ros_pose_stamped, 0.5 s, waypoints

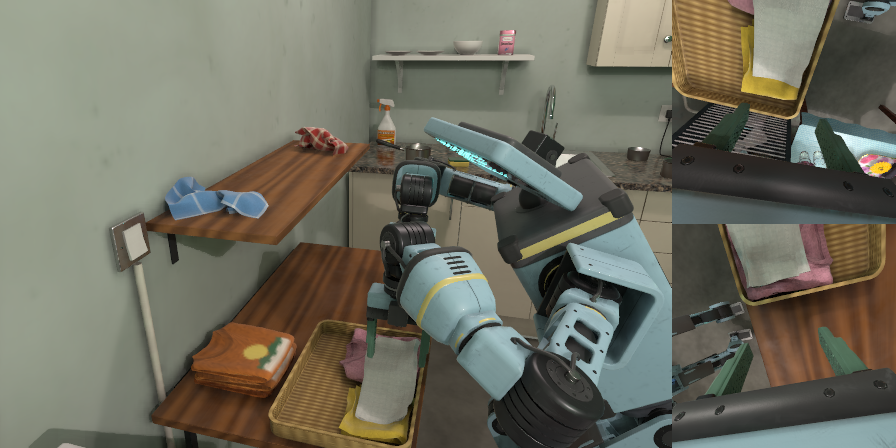R 415 66 963, 5 16 -99, 100 -1 5, 80. L 395 378 970, 3 12 -99, -100 1 -3, 80. Base. Camera 320 1062 1491, 24 -90 -37, -97 -26 -1
right_pose: {position: {x: 0.4154, y: 0.0656, z: 0.9633}, orientation: {x: -0.707, y: -0.703, z: -0.073, w: 0.037}}
right_gripper: {position: 0.0798}
left_pose: {position: {x: 0.3950, y: 0.3778, z: 0.9703}, orientation: {x: -0.702, y: 0.710, z: 0.031, w: 0.051}}
left_gripper: {position: 0.0800}
base: {forward: 0.0000, left: 0.0000, turn_left: 0.000}

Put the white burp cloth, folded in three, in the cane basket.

right_pose: {position: {x: 0.4319, y: -0.0032, z: 1.0041}, orientation: {x: -0.709, y: -0.704, z: -0.037, w: 0.032}}
left_pose: {position: {x: 0.4077, y: 0.3920, z: 1.0179}, orientation: {x: -0.705, y: 0.708, z: 0.030, w: 0.035}}
